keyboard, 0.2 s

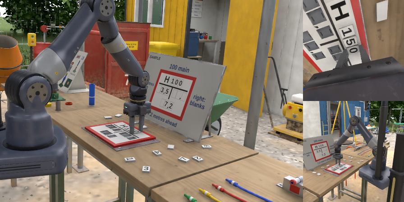R -36 458 1321, 1 100 0, 80 -1 60, 35. Base. Camera 486, 1 24 97, 100 -6 0

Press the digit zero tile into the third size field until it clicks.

> d1 r8 x34
